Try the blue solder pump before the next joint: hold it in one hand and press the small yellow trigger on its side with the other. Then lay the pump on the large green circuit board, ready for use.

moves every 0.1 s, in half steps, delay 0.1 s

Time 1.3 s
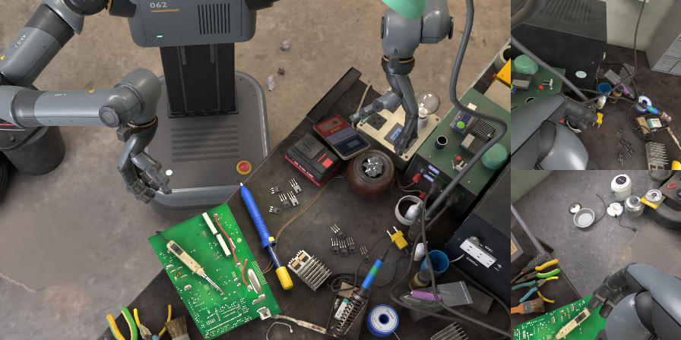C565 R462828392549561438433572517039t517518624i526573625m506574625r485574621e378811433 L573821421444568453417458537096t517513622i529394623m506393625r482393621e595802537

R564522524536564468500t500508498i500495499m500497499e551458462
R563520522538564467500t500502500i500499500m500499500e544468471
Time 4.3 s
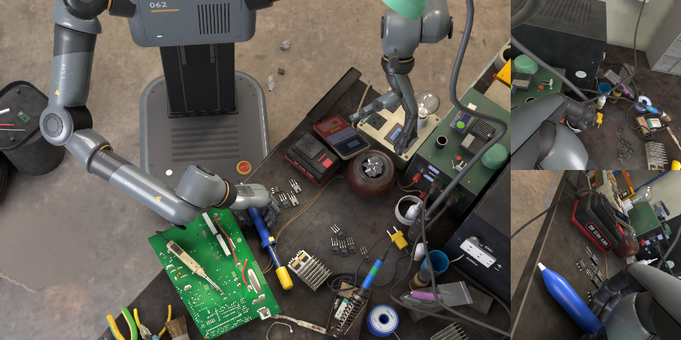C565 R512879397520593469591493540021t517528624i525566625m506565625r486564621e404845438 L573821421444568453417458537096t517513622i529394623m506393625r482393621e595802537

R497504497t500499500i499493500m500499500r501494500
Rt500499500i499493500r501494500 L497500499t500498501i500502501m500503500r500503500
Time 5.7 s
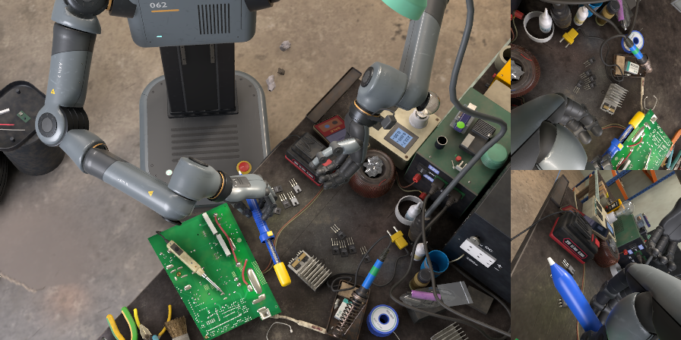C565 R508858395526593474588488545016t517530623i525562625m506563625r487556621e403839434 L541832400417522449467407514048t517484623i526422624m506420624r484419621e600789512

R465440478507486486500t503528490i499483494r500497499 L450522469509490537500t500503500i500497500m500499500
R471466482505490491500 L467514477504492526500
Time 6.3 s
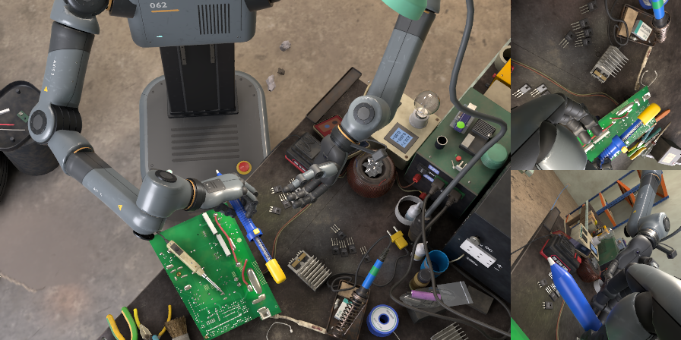C565 R499846389538591483581476554016t517530623i525562625m506563625r487556621e400836433 L529837392418500443495400506052t517487623i527419625m506419624r484419621e593770496

R469474482504492494500 L449522465506492530500e482496436
R471476482504494494500 L446524464506494526500e482506436
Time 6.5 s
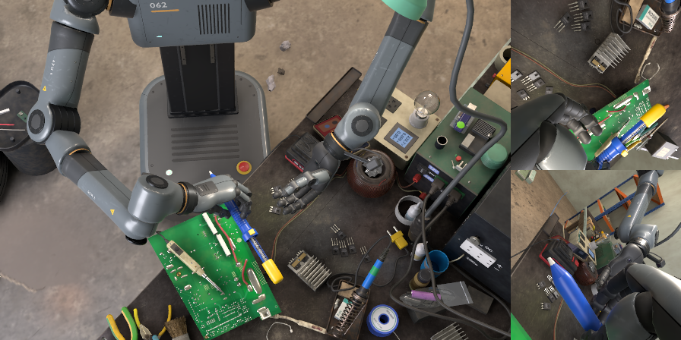C565 R496843388541590485578474556016t517530623i525562625m506563625r487556621e400835432 L524839388420492441507400504052t517487623i527419625m506419624r484419621e591770489

R477480486502496495500 L448520467503496512500e478504442
R484484492501496497500 L456512473502498504500e478500453
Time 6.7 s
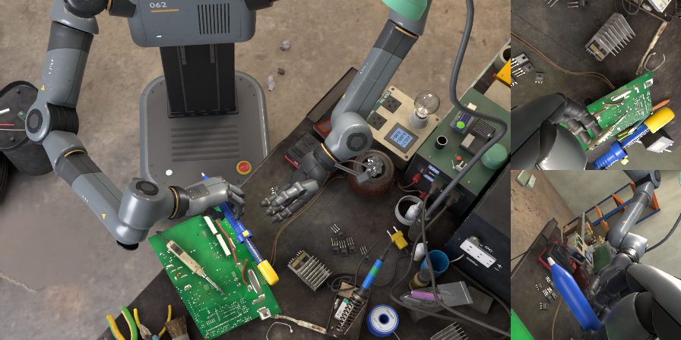C565 R493841386543589487577471557016t517530623i525562625m506563625r487556621e399835432 L518841384421489440512401502052t517487623i527419625m506419624r484419621e589770482

L468508481e481498465
L479504487e486496477
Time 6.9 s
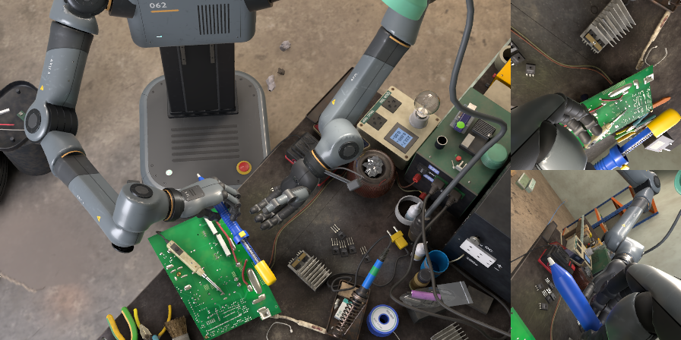C565 R492839385543589488576471558016t517530623i525562625m506563625r487556621e399834432 L514842381421489439512401502052t517487623i527419625m506419624r484419621e586770478

Le494498490
hold
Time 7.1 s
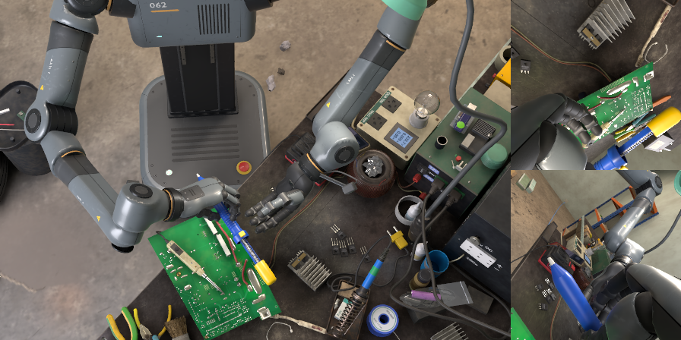C565 R492839385543589488576471558016t517530623i525562625m506563625r487556621e399834432 L513842381421489439512401502052t517487623i527419625m506419624r484419621e586770477

hold
hold
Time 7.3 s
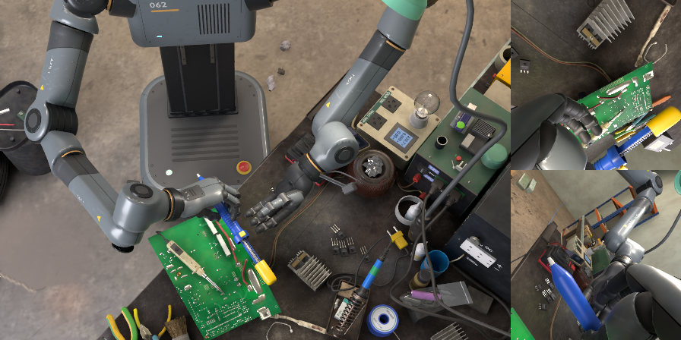C565 R492839386543589488576471558016t517530623i525562625m506563625r487556621e399834432 L513842381421489439512401502052t517487623i527419625m506419624r484419621e586770477

L487502490501496502500
L476506479503494503500
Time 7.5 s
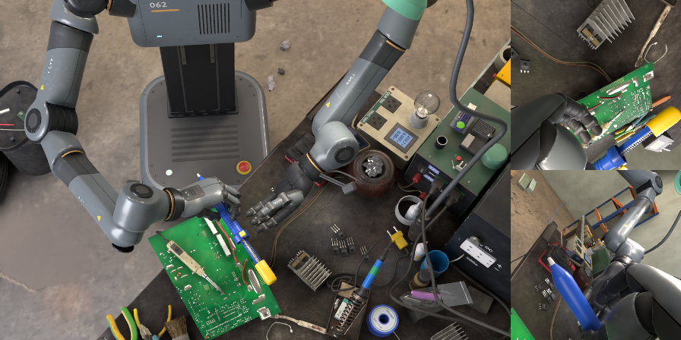C565 R492839386543589488576471558016t517530623i525562625m506563625r487556621e399834432 L513842380422489438513401502052t517487623i527419625m506419624r484419621e585770476

L465506473505494502500
L462504470504494500500t500497500i500503500m500502500r500503500
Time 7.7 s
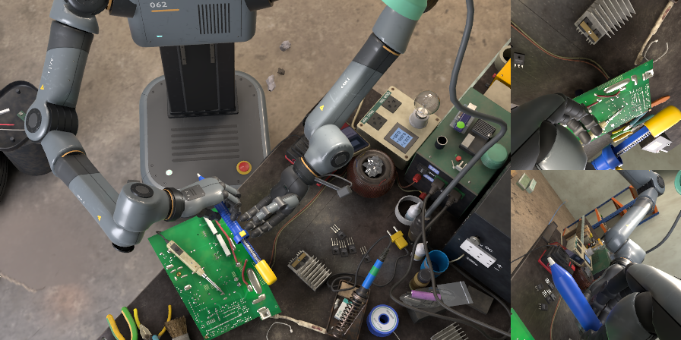C565 R492839386543589488576471558016t517530623i525562625m506563625r487556621e399834432 L509843377424489436514401501052t517487623i527419625m506419624r484419621e582769472

L466502475t500495500i500505500m500505500r500505500
L478498483t500495500r500505500
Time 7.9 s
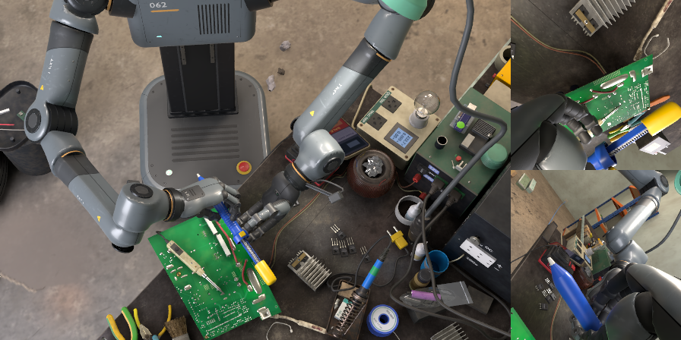C565 R492840385543589488576471558016t517530623i525562625m506563625r487556621e399834432 L505843373424490435514401500048t517485623i526421625m506421624r485421621e579768468

L491498493t500496500i500505500m500504500r500505500
Lt500496500i500505500m500504500r500505500
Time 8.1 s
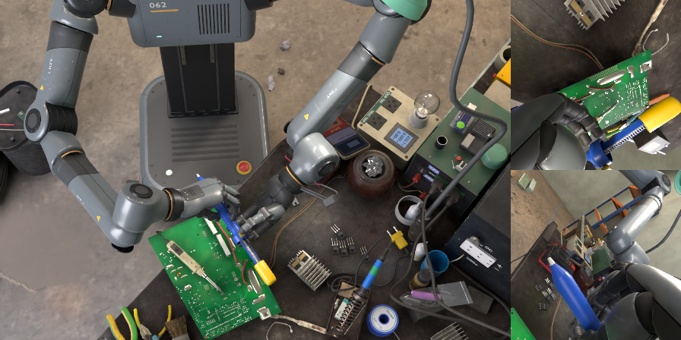C565 R492840385543589488576471558016t517530623i525562625m506563625r487556621e399834432 L504843372425490435514401500042t517482623i526424625m506424624r485424621e578768467

L500498500t500496500i500505500m500504500r500505500
Lt500496500i500504500m500504500r500505500
